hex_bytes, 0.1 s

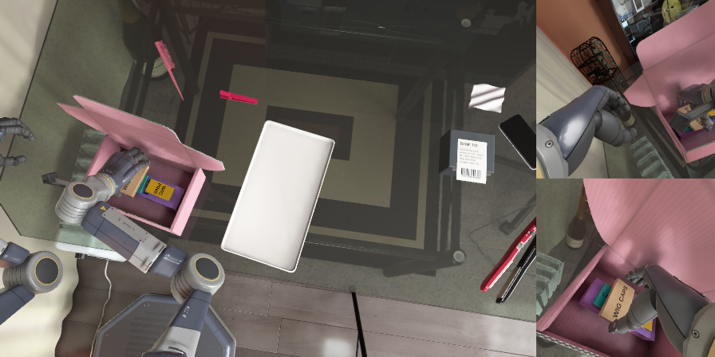R -375 1081 308, 1 100 3, 35 -3 93, 93, tips 15 -6 124, 21 102 125, 4 102 125, -13 102 121, -28 95 107. L -549 908 323, 28 95 17, -32 26 -91, 35, tips 15 -22 124, 21 -72 126, 4 -72 125, -12 -73 122, -27 -75 109. Base. Camera 1919, -1 96 27, 100 1 0

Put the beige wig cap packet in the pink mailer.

7BA7D37257B97FD7E80008007D27F480080080080080080080080C8017F78417D880078D7FF7B88DA7DFA18800800800800800800800800800800800800800800800800800800
